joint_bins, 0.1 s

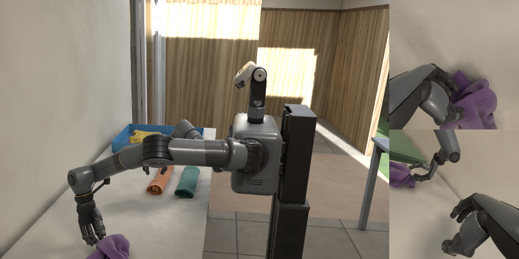R joints 17 29 -35 144 15 -93 34, 454 -57 986, 16 7 -99, 89 41 17, 50, tips 17 14 123, 27 80 125, 6 80 125, -16 80 121. L joints 94 43 -115 69 115 -78 -6, 577 270 872, -62 53 -57, -43 37 82, 34, tips 17 -21 123, 26 -72 125, 6 -72 125, -15 -73 121. Torso joints 628. Base. Camera 157 1263 1605, 9 -95 -30, -99 -11 3

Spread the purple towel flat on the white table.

128 128 128 128 128 128 128 132 128 128 128 128 128 128 128 128 128 128 128 128 128 130 128 129 127 128 127 90 128 128 128 128 129 128 128 129 128 128 130 128 128 128 128 128
